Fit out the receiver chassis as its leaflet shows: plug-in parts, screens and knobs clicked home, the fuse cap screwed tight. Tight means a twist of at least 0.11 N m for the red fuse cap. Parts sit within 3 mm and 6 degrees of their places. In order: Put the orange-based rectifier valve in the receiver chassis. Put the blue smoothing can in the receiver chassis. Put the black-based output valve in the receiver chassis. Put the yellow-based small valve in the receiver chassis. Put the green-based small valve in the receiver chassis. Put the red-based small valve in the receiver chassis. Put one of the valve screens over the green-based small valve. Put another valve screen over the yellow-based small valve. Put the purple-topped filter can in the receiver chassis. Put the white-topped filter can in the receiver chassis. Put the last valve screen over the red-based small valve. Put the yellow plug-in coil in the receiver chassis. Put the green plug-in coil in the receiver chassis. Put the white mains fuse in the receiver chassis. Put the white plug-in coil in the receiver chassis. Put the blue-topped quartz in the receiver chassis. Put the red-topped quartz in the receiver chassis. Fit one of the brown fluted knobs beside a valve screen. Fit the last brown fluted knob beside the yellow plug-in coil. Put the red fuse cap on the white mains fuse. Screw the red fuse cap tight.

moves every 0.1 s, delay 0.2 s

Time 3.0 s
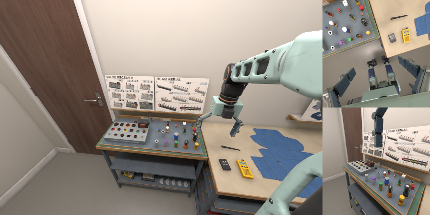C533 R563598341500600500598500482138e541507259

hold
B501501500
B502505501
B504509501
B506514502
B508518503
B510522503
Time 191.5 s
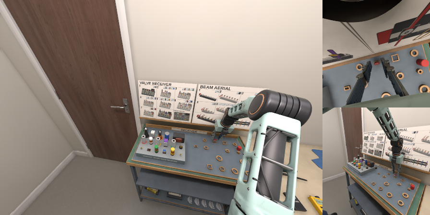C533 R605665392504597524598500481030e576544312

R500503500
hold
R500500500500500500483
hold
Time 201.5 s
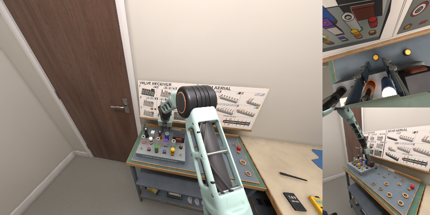C533 R510660407506595530598500481044e524541319

R502514508
R503519511
R503520511501500500491
R502515509
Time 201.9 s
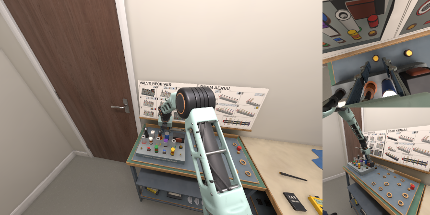C533 R510664409506595530598500481044e523545322

R501510506
hold
R500501501
R500500500500500500481
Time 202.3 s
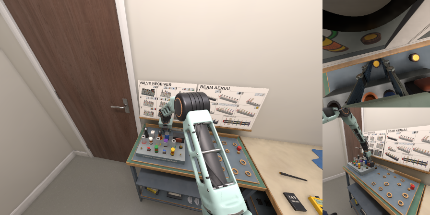C533 R511670413506595531598500481035e523549325

R500500500
hold
hold
hold
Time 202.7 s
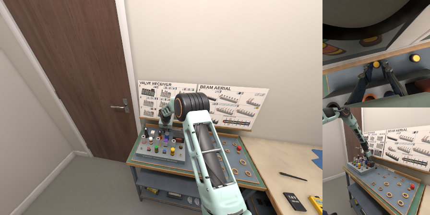C533 R511670413506595531598500481026e523549325

hold
hold
hold
R500493500
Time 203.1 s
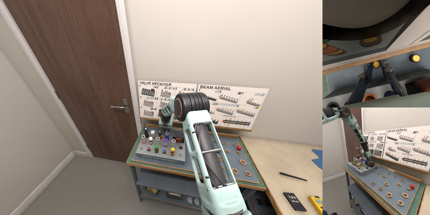C533 R511670413506595531598500481026e523549325

R500485500
R500473500
R500465499e509483490
R499464496e509481488
